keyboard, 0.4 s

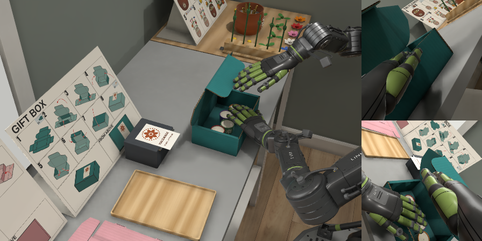R 272 787 1049, -18 98 -4, -94 -19 -27, 30, tips 56 104 74, 26 143 97, 6 153 102, -18 147 95, -40 123 85. L 234 946 1029, -23 87 43, 38 49 -79, 28, tips 55 -104 74, 27 -141 98, 4 -153 102, -18 -145 97, -40 -123 85. Base. Camera 948, 1 65 76, 100 -1 0

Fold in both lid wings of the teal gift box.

R> a19 f3 w13 i3 l9 x1 ring 1 -2 2 L> x3 index -1 -1 -1
